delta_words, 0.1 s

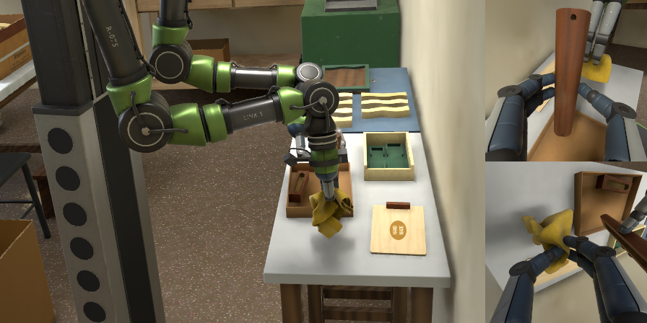R 140 698 1342, 13 87 47, 5 -48 88, 0, tips 0 -10 145, 12 4 146, -12 5 146. L 153 670 1452, 42 46 -78, -91 24 -35, 29, tips 0 24 144, 12 -22 146, -12 -22 146. Base. Camera 826, -3 42 91, 100 7 0

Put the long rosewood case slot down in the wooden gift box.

R left 20 down 7 away 8 tipnear 6 cw 8 tipright 5t500513495i500490496m500489495 L right 15 up 13 away 21 tipaway 12 ccw 3 tipright 1 close 15t500473488i500522492m500523491
